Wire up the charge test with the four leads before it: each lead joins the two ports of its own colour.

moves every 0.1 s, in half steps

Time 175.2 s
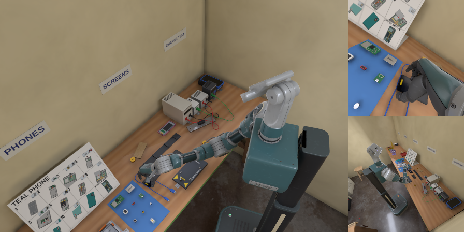C546 R437794417489599487419499558046t516505624i515588625m506544574r490540566l478539560e537762446

R501506498
R501504498
R501504498
R501504498
R501504498
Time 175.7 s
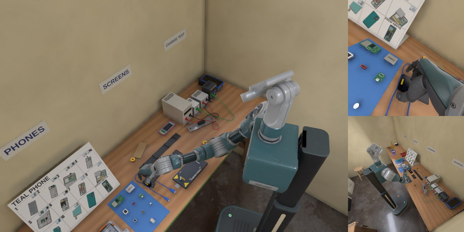C546 R437796417489599487419499558046t516505624i515588625m507544574r490540566l478539560e537763445

hold
hold
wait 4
R501504498499500497500
R500510500
R500512500
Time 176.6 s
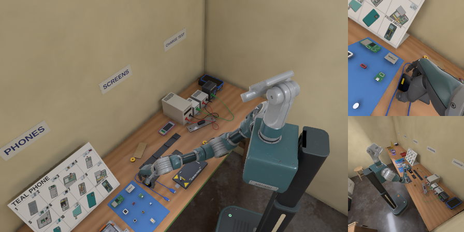C546 R437797417490599486419500558046t516505624i515588625m507544574r490540566l478539560e537763445

R503510499498500499500
hold
hold
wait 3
Rt500505500i500495500
R501500498t500511500i500489500
